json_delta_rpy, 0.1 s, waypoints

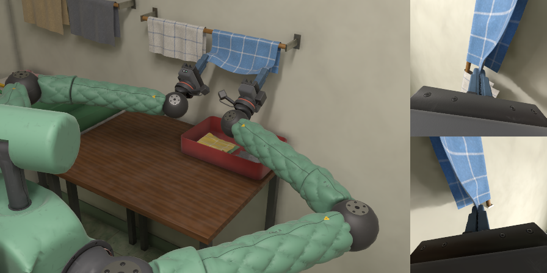R 941 -77 354, 84 0 54, -54 0 84, 2. L 941 153 354, 84 0 54, 54 0 -84, 2. Camera -357 -710 903, 73 48 -48, 56 -83 2

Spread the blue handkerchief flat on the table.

{"right": {"position": {"x": -12.2, "y": 0.4, "z": 7.7}, "rotation": {"roll": 0.1, "pitch": 4.4, "yaw": 0.0}, "grip": 0.03}, "left": {"position": {"x": -11.4, "y": -0.3, "z": 7.6}, "rotation": {"roll": 0.0, "pitch": 4.3, "yaw": -0.3}, "grip": 0.03}}
